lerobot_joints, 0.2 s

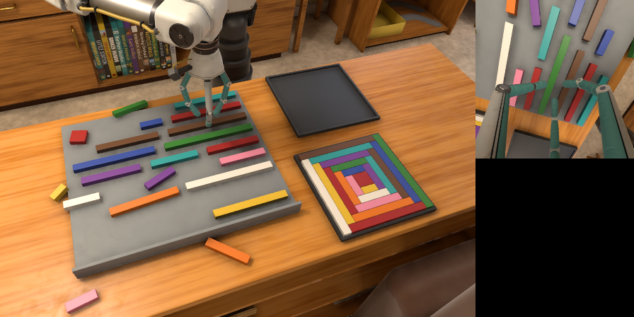R joints 117 61 -109 113 -82 86 61, 466 -233 87, 0 0 -100, -98 18 0, 37, tips 0 -24 199, 22 13 199, -22 13 199. Torso joints 254. Base. Camera 1135 -415 776, -58 24 -78, 33 94 4
{"j1.pos": 117.2, "j2.pos": 60.7, "j3.pos": -108.5, "j4.pos": 112.8, "j5.pos": -81.7, "j6.pos": 85.6, "j7.pos": 60.7, "grip.pos": 21, "thumb_x.pos": 0.0, "thumb_y.pos": -24.1, "thumb_z.pos": 199.3, "index_x.pos": 21.8, "index_y.pos": 12.8, "index_z.pos": 199.3, "middle_x.pos": -21.9, "middle_y.pos": 12.5, "middle_z.pos": 199.3, "t1.pos": 253.5, "forward.pos": 0.0, "left.pos": 0.0, "turn_left.pos": 0.0}

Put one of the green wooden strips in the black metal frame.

{"j1.pos": 113.4, "j2.pos": 60.7, "j3.pos": -109.6, "j4.pos": 113.1, "j5.pos": -85.0, "j6.pos": 82.2, "j7.pos": 52.0, "grip.pos": 21, "thumb_x.pos": 0.0, "thumb_y.pos": -24.1, "thumb_z.pos": 199.3, "index_x.pos": 21.5, "index_y.pos": 12.4, "index_z.pos": 199.3, "middle_x.pos": -21.8, "middle_y.pos": 12.7, "middle_z.pos": 199.4, "t1.pos": 253.6, "forward.pos": 0.0, "left.pos": -0.2, "turn_left.pos": 0.0}
